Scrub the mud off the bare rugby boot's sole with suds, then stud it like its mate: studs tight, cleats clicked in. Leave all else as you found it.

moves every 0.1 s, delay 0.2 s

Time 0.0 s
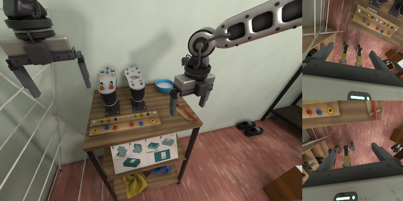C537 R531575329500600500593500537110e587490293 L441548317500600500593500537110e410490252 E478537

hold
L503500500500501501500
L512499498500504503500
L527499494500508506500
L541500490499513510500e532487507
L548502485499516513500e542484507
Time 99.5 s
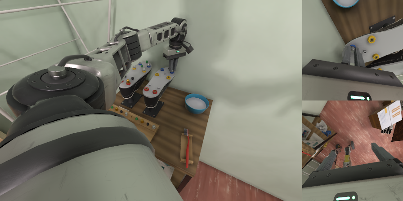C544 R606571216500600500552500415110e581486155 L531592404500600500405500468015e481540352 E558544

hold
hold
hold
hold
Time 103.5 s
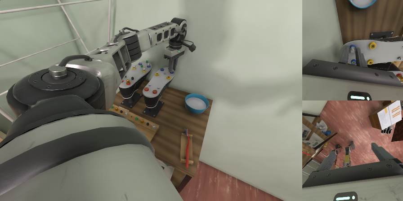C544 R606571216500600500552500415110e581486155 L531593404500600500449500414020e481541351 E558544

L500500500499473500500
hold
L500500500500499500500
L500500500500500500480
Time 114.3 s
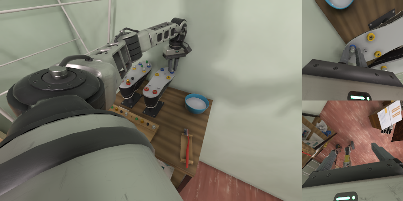C544 R606571216500600500552500415110e581486155 L531593404500600500406500466020e481541351 E558544

L500500500500455500500e499497500
L500500500500455500500
L500500500500454500500
L500500500500457500500
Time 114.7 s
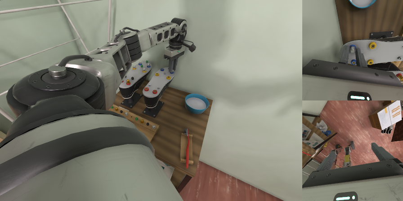C544 R606571216500600500552500415110e581486155 L531593404500600500441500419020e481540351 E558544

L500500500500473500500
hold
hold
L500500500500500500480
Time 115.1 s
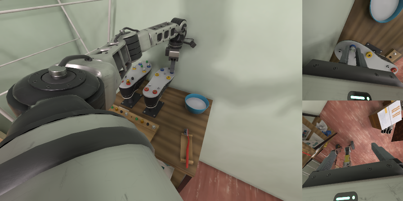C544 R606572216500600500552500415110e581486155 L531593404500600500479500402020e481541351 E558544

hold
hold
hold
hold
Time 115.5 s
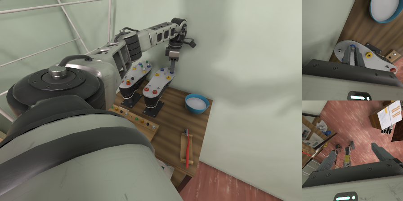C544 R606572216500600500552500415110e581486155 L531593404500600500479500402012e481541351 E558544

hold
L500500500500519500500
L500500500500538500500
L500500500500544500500
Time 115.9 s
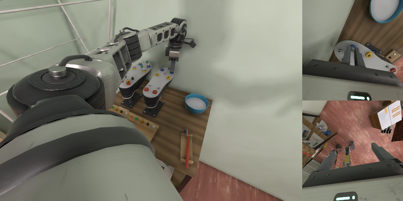C544 R606572216500600500552500415110e581486155 L531593404500600500460500408012e481541351 E558544

L500500500500544500500
L500500500500545500500
L500500500500542500500
L500500500500527500500
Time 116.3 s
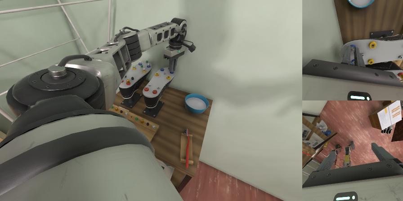C544 R606572216500600500552500415110e581486155 L531593404500600500412500453012e481540351 E558544

L500500500500512500510
L500500500500504500508
hold
hold
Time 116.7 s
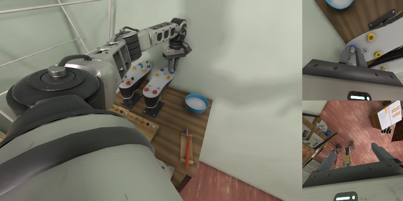C544 R606572216500600500552500415110e581486155 L531593404500600500405500470020e481540351 E558544

hold
hold
L500500500500480500500
L500500500500461500500
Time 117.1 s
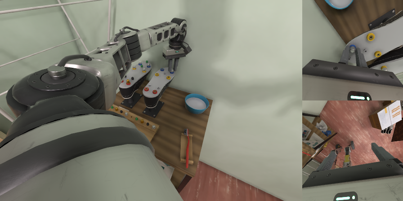C544 R606572216500600500552500415110e581486155 L531593404500600500405500470020e481540351 E558544

L500500500500455500500
L501500500500454500500
L501500500500454500500
L500500500500457500500
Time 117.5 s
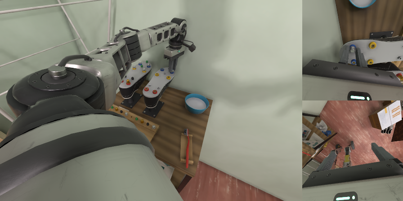C544 R606572216500600500552500415110e581486155 L531593404500600500442500419020e481540351 E558544

L499500500500474500500
L499500500500491500500
hold
L500500500500500500480
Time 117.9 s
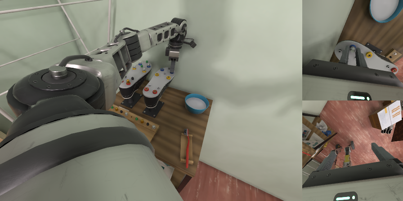C544 R606572216500600500552500415110e581486155 L531593404500600500479500402020e481541351 E558544

hold
hold
hold
hold
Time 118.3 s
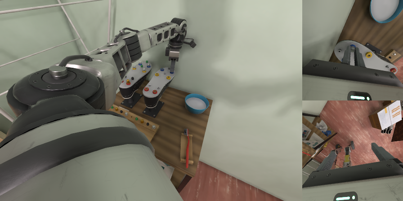C544 R606572216500600500552500415110e581486155 L531593404500600500479500402012e481541351 E558544

hold
L500500500500519500500
L500500500500538500500
L500500500500544500500
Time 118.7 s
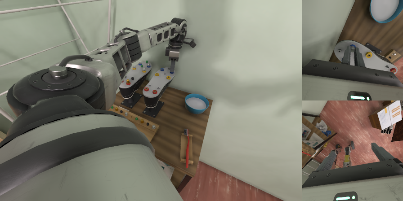C544 R606572216500600500552500415110e581486155 L531593404500600500468500405012e481541351 E558544

L500500500500544500500
L500500500500545500500
L500500500500542500500
L500500500500527500500
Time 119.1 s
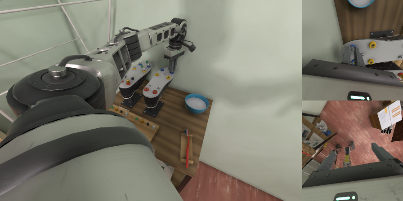C544 R606572216500600500552500415110e581486155 L531593404500600500412500453012e481540351 E558544

L500500500500512500510
L500500500500504500508
hold
hold
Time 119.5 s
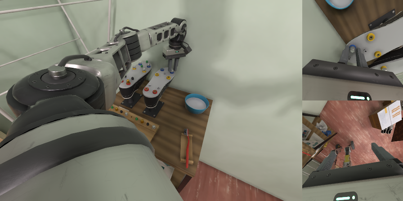C544 R606572216500600500552500415110e581486155 L531593404500600500405500470020e481540351 E558544

hold
hold
L500500500500480500500
L500500500500461500500
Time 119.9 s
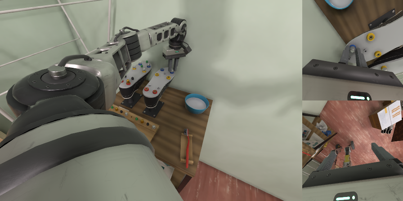C544 R606572216500600500552500415110e581486155 L531593404500600500405500470020e481540351 E558544

L500500500500455500500
L500500500500454500500
L500501500500454500500
L500501500500457500500
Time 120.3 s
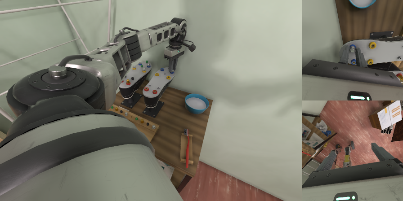C544 R606572216500600500552500415110e581486155 L531593404500600500442500419020e481541351 E558544

L500500500500474500500
L500499500500491500500
hold
L501500500500500500480
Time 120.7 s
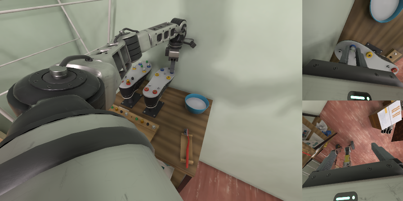C544 R606572216500600500552500415110e581486155 L531593404500600500479500402020e481541351 E558544

hold
L500500500
hold
hold
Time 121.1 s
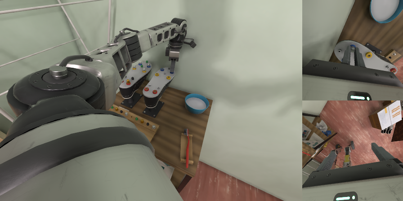C544 R606572216500600500552500415110e581486155 L531593404500600500479500402012e481541351 E558544

hold
L500500500500519500500
L500500500500538500500
L500500500500544500500
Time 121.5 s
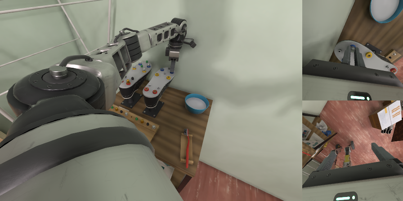C544 R606572216500600500552500415110e581486155 L531593404500600500460500408012e481541351 E558544

L500500500500544500500
L500500500500544500500
L500500500500542500500
L500500500500528500500
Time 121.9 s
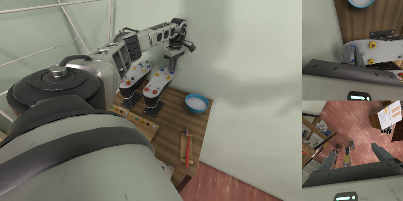C544 R606572216500600500552500415110e581486155 L531593404500600500416500446012e481541351 E558544

L500500500500512500510
L500500500500503500508
hold
hold
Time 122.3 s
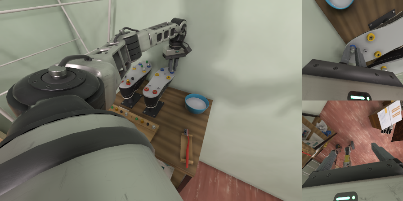C544 R606572216500600500552500415110e581486155 L531593404500600500405500469020e481540351 E558544

hold
hold
L500500500500481500500
L500500500500461500500
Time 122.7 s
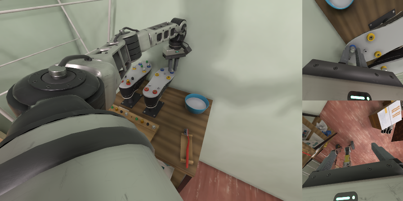C544 R606572216500600500552500415110e581486155 L531593404500600500405500469020e481540351 E558544

L500500500500455500500
L500500500500455500500
L500500500500454500500
L500500500500457500500
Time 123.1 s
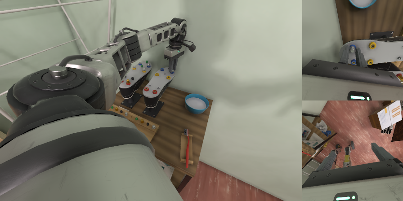C544 R606572216500600500552500415110e581486155 L531593404500600500441500419020e481541351 E558544

L500500500499473500500
hold
L500500500500499500500
L500500500500500500480
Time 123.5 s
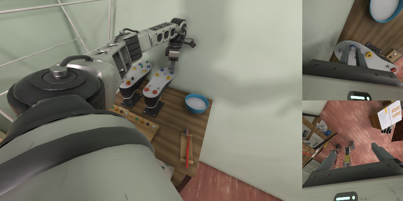C544 R606572216500600500552500415110e581486155 L531593404500600500479500402020e481541351 E558544

hold
hold
hold
hold
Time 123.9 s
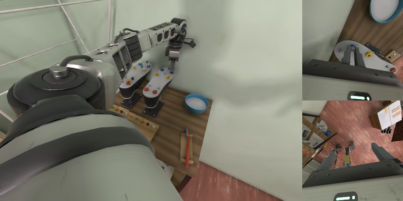C544 R606572216500600500552500415110e581486155 L531593404500600500479500402012e481541351 E558544

hold
L501500500500519500500
L501500500500538500500
L501500500500544500500
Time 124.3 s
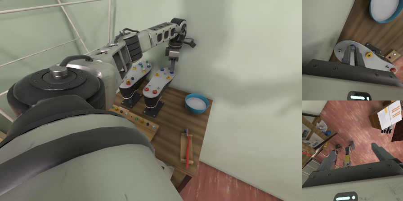C544 R606572216500600500552500415110e581486155 L531593404500600500468500405012e481541351 E558544

L500500500500545500500
L500500500500545500500
L500500500500542500500
L500500500500527500500
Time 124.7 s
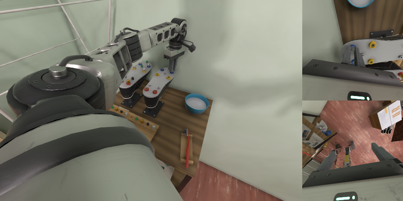C544 R606572216500600500552500415110e581486155 L531593404500600500416500446012e481541351 E558544

L500500500500511500510
L500500500500503500508
L500500500500501500500
hold
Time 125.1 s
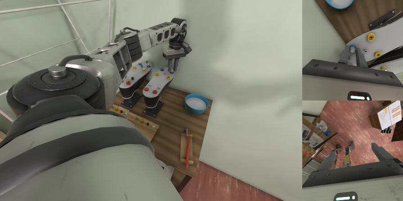C544 R606572216500600500552500415110e581486155 L531593404500600500405500469020e481541351 E558544

hold
hold
L500500500500480500500
L500500500500461500500
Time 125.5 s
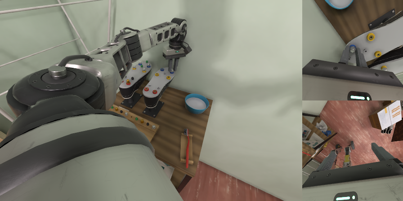C544 R606572216500600500552500415110e581486155 L531593404500600500406500466020e481541351 E558544

L500500500500455500500
L500500500500455500500
L500500500500454500500
L500500500500457500500
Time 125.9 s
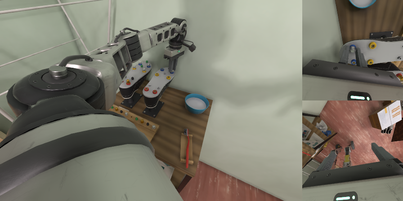C544 R606572216500600500552500415110e581486155 L531593404500600500449500414020e481541351 E558544

L500500500500474500500
L500500500500491500500
hold
L500500500500500500480
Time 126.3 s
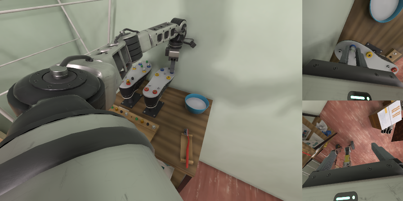C544 R606572216500600500552500415110e581486155 L531593404500600500479500402020e481541351 E558544

hold
hold
hold
hold
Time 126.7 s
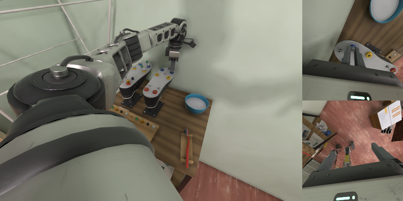C544 R606572216500600500552500415110e581486155 L531593404500600500479500402012e481541351 E558544

hold
L501500500500519500500
L501500500500538500500
L501500500500544500500
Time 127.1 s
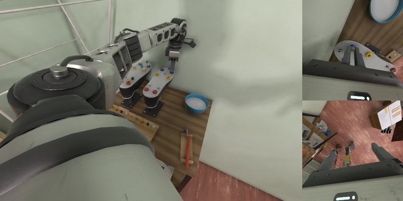C544 R606572216500600500552500415110e581486155 L531593404500600500468500405012e481541351 E558544

L500500500500544500500
L500500500500545500500
L500500500500542500500
L500500500500527500500
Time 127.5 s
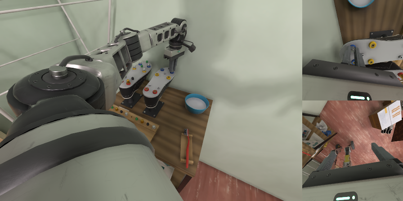C544 R606572216500600500552500415110e581486155 L531593404500600500412500453012e481541351 E558544

L500500500500512500510
L500500500500504500508
L500500500
hold
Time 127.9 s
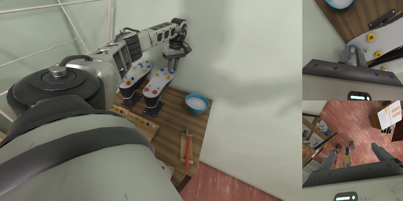C544 R606572216500600500552500415110e581486155 L531593404500600500405500470020e481541351 E558544

hold
hold
L500500500500480500500
L500500500500461500500
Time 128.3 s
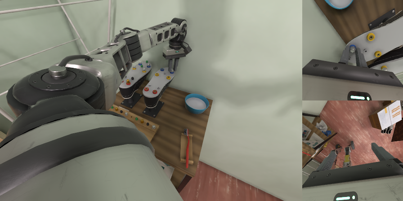C544 R606572216500600500552500415110e581486155 L531593404500600500405500470020e481541351 E558544

L500500500500455500500
L500500500500454500500
L500500500500454500500
L500500500500457500500
